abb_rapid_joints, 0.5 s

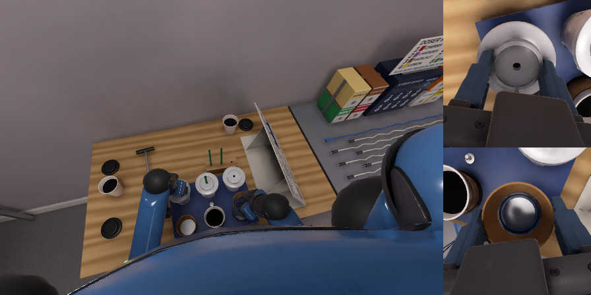R joints -18 -43 141 5 -74 -13, 251 -140 150, 35 20 -91, 50 -86 0, 76. L joints -23 -13 126 0 -101 2, 361 94 147, 19 -8 -98, -37 -93 0, 56. Torso joints 775. Base. Head -14 60. Camera 93 -17 884, 48 -12 -87, -25 -97 0
T_ROB_R: MoveAbsJ [-18.2,-43.2,140.7,4.9,-74.1,-12.5], vmax, fine, tool0;
T_ROB_R: g_MoveTo 75.9;
T_ROB_L: MoveAbsJ [-23.5,-13.2,125.8,-0.2,-100.9,1.6], vmax, fine, tool0;
T_ROB_L: g_MoveTo 56.3;
Set_torso [775.2];
Set_base [0.0,0.0,0.0];
Set_head [-14.2,60.2];

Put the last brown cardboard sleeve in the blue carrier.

T_ROB_R: MoveAbsJ [-20.5,-45.9,133.1,4.4,-62.1,-11.1], vmax, fine, tool0;
T_ROB_R: g_MoveTo 73.7;
T_ROB_L: MoveAbsJ [-23.5,-13.2,125.7,-0.3,-100.9,1.6], vmax, fine, tool0;
T_ROB_L: g_MoveTo 52.0;
Set_base [0.1,0.2,0.0];
